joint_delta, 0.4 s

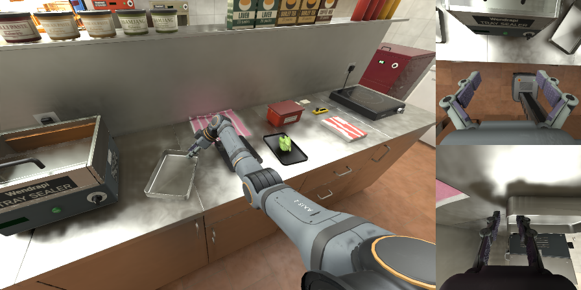R joints 52 4 42 39 -77 -67, 716 -133 890, 30 55 -78, -87 48 0, 34. L joints 22 111 126 109 -78 -142, 422 335 1181, 35 -3 -94, 6 -100 5, 106. Torso joints 715. Camera 132 -31 1457, 69 -29 -67, -38 -92 0

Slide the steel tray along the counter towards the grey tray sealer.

R497500501498505504466
